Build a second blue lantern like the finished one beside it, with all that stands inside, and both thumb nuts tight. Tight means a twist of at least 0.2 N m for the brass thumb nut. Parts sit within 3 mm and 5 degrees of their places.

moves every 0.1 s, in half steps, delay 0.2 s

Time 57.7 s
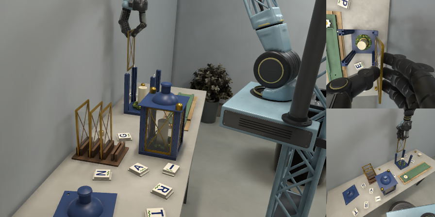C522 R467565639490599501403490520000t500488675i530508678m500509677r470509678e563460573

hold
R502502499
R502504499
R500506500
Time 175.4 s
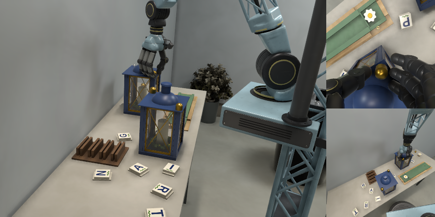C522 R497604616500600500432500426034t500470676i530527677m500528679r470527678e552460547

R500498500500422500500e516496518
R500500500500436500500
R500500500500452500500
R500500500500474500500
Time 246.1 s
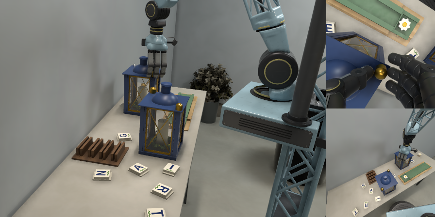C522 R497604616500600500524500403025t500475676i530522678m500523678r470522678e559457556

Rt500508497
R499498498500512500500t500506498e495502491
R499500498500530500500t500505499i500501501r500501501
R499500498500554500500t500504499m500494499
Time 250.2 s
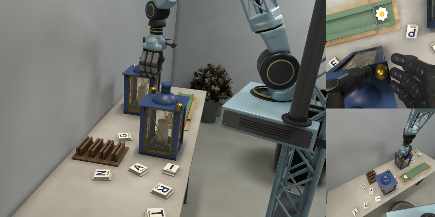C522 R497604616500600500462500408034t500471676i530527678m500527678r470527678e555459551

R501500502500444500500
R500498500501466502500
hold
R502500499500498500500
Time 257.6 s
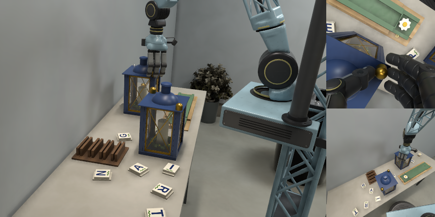C522 R497604616500600500524500403021t500478675i530517677m500523678r470518676e558458556

R501500498500564500500t500506498i500501500m500494498r500501500e486504479
R501500498500578500500t500504499i500502501m500495499r500502501
R499500498500582500500t500503499i500503501r500503501
R500500500500584500500t500502499m500496499
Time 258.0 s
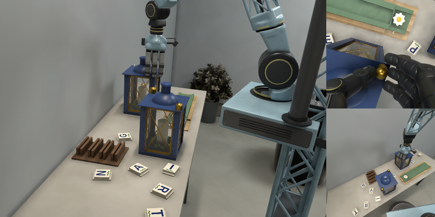C522 R497604616500600500502500400021t500478675i530515676m500523678r470516676e557458553

R500500500500584500500r500502501e478506473
R499500498500582500500t500501500i500502501r500502501
R499500498500582500500t500502500i500501501m500495499r500501501
R500500500499572498500t500504499
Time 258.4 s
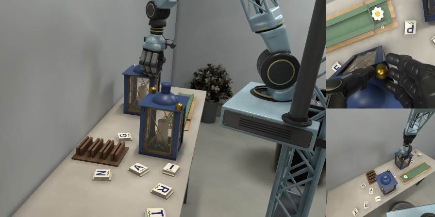C522 R497604616500600500438500422022t500478675i530518677m500523678r470518677e553459549

R500500500499554498500i500499500
R500500500500534500500
Rt500503499i500500499m500497499
Rt500502500
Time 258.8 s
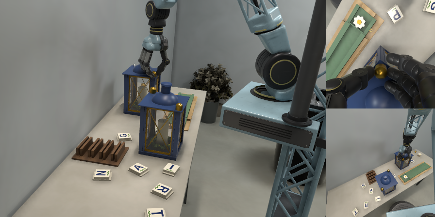C522 R497604615500600499407500463022t500477676i530519678m500522678r470520678e549461545

Rt500501500i500501500m500497499
hold
Rt500501500m500499500
Ri500499500m500500501
Rt500500499i500500499m500501500r500501500
Rt500499500i500501500
Rm500501499r500502500
Rt500498500i500502500m500502500r500502500
Rt500494500i500506500m500505500r500506500
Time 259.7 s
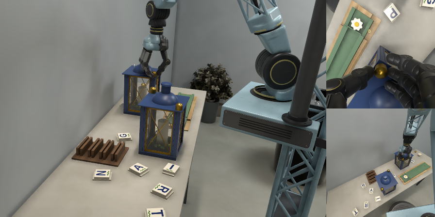C522 R497604615500600500405500469025t500476676i530519677m500524678r470521678e549461544

Ri500507500m500504500r500506500
Rt500496500
Ri500504501r500503500
hold
hold
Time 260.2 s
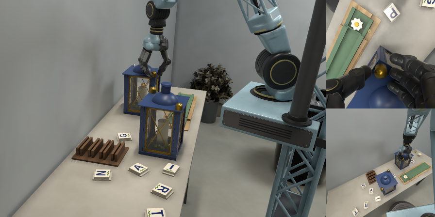C522 R497604615500600500405500469034t500470676i530526678m500528678r470527678e549461544

R500500500500476500500
R500500500500448500500e509496510
R501500502500424500500
R500500500500412500500
R500500500500408500500
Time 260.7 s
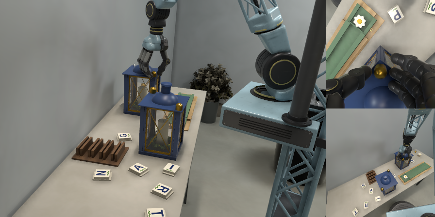C522 R497604615500600500412500452034t500470676i530527678m500528678r470527678e550460545

R502500499500408500500e521494521
R500500500500408500500
R500500500500408500500
R501498502500422500500
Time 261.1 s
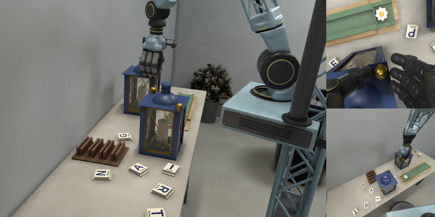C522 R497604615500600500462500408034t500470676i530527678m500528678r470528678e555459551

R501498502500444500500
R500498500501466502500
hold
R502500499500498500500
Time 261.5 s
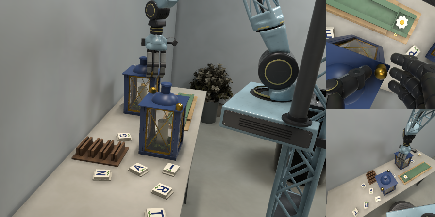C522 R497604616501600500518500402034t500470676i530527678m500528678r470528678e558458555

R499500498
hold
hold
Rt500502500i500498500m500497500r500498500
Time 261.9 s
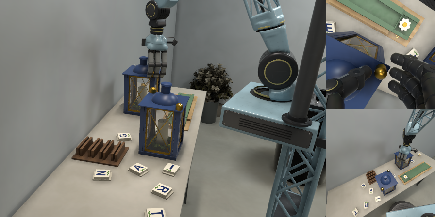C522 R497604615500600500524500403034t500470676i530527678m500528678r470528678e559458556

Rt500505500i500495500m500494500r500495500
Ri500495500
Rt500505500i500495500m500495500r500495500
Rt500503499i500498499m500498499r500499499
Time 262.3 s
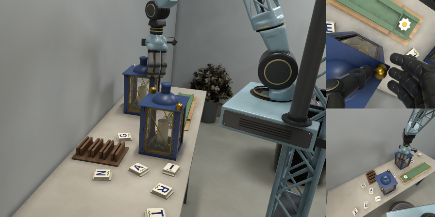C522 R497604615500600500524500403029t500473676i530525678m500524678r470525678e559458556

Rt500509497i500495498m500495498r500496498
R500500500500502500500t500514495i500493498m500492497r500494498
R500500500500514500500e491502492
R500500500500530500500m500492498r500495499
R499500498500552500500t500510497m500491498
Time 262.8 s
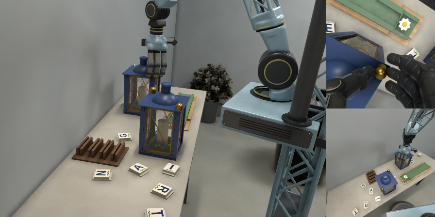C522 R497604616500600500523500403021t500477675i530519677m500522678r470520677e559458556

R501500498500572500500t500508497m500492498r500499500
R501500498500582500500t500506498i500501500m500493498r500501501
R499500498500584500500t500505499i500502501m500494499r500502501e480506475
R499500498500584500500t500503499i500503501r500503501
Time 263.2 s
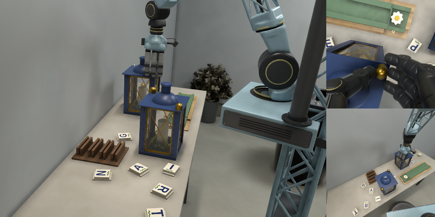C522 R497604616500600500488500401021t500479675i530515676m500522678r470516676e556458553

R499500498500584500500m500495499
R500500500500584500500t500503499i500502501r500502501
R500500500500580500500t500502500i500502501m500496499r500502501e478508473
R500500500500564500500
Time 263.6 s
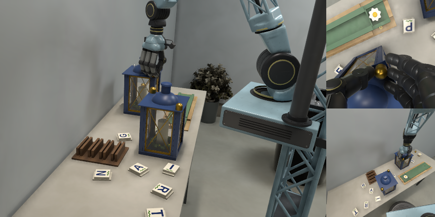C522 R497604615500600500432500427022t500477676i530517677m500522678r470518677e553459548

R500500500500544500500t500502499
R501500502500522500500t500502499i500501500m500497499r500501500
hold
Rt500501500i500501500r500501500
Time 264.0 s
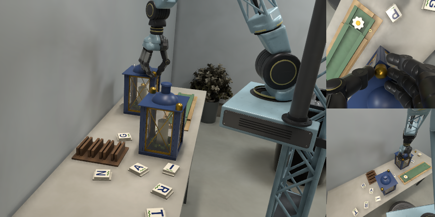C522 R497604615500600500406500467022t500477676i530519678m500522679r470519678e549461544

Rt500502499m500496499
Rm500497499
Rt500501500m500499500
Rt500499500m500501500
Ri500501500r500501500
Rt500499500m500501500
Rt500498500i500502500m500501500r500502500
Rt500496500i500504500m500503500r500504500
Rt500495500i500507500m500505500r500506500
Rm500504499
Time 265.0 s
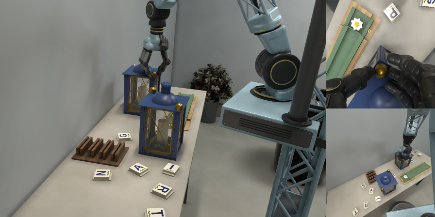C522 R497604616500600500405500469026t500475676i530520678m500524679r470521678e549461544

Rm500502499
hold
hold
hold
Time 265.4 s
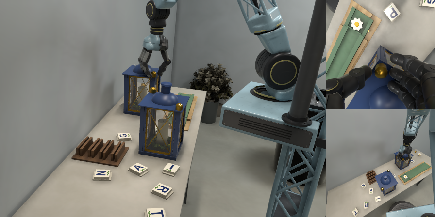C522 R497604616500600500405500469034t500470676i530527678m500528678r470527678e549461544

R500500500500476500500
R500500500500448500500
R500500500500424500500
R500500500500412500500e519494522
R500500500500408500500
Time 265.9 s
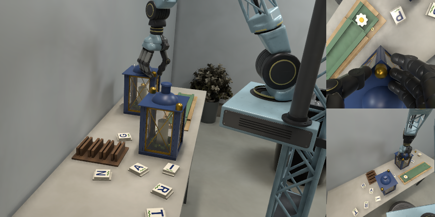C522 R497604616500600500416500446034t500470676i530527678m500528678r470527678e551460546

R500500500500408500500
R501498502500408500500
R500500500500408500500e516494520
R499500498500420500500
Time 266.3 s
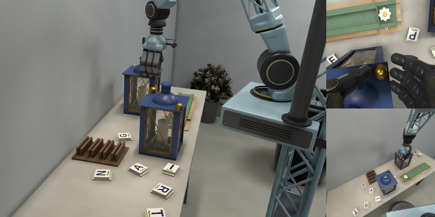C522 R497604616500600500470500405034t500470676i530527678m500528678r470527678e555459551

R500500500500444500500
R500498500500468500500
R500500500500486500500
hold
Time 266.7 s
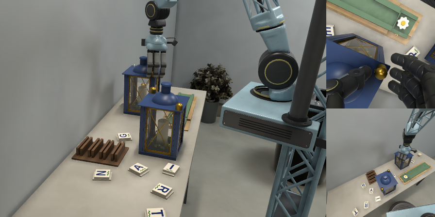C522 R497604616500600500521500402034t500470676i530527678m500528678r470527678e558458555

hold
hold
Rt500504500i500497500m500497500r500497500
Rt500505500i500495500m500496500r500496500
Rt500505500m500496500
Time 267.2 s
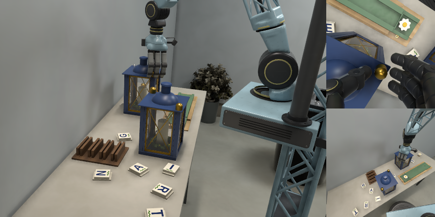C522 R497604616500600500524500403034t500470676i530527678m500528678r470527678e558458555

Rt500505500i500495500m500496500r500496500
Rt500501500i500500501m500500501r500501500
Rt500506498i500497499m500497499r500497499
Rt500512496i500495498m500494498r500495499
Rt500515494i500492497m500492497r500492498
